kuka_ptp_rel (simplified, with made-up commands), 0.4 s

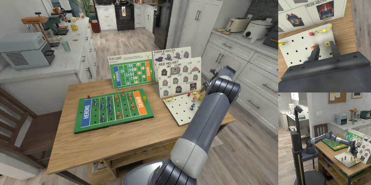R joints 53 67 32 18 70 -62, 527 -515 127, 34 2 -94, 7 -100 0, 38. Torso joints 476. Base. Head -14 44. Camera 21 130 726, 70 -18 -69, -25 -97 0

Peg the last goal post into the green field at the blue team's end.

PTP_REL {A1 0.37, A2 1.02, A3 -1.58, A4 0.14, A5 0.68, A6 -0.27}
